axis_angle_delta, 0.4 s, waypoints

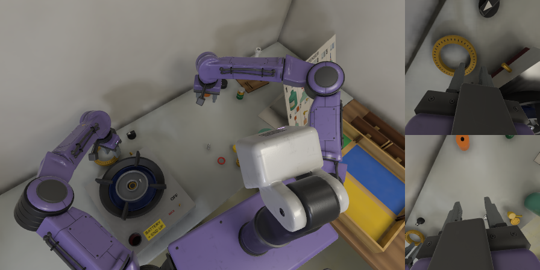R 572 -198 189, 17 -12 -98, -58 -82 0, 52. L 591 213 59, 0 0 -100, -75 -66 0, 34. Base. Camera 48 157 950, 43 -29 -86, -49 -87 5

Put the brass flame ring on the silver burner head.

right position: 2.8 -11.1 -2.5; rotation: -0.11 -0.08 -0.99 29.8
left position: 0.0 0.0 0.0
base: 0.0 0.0 0.0
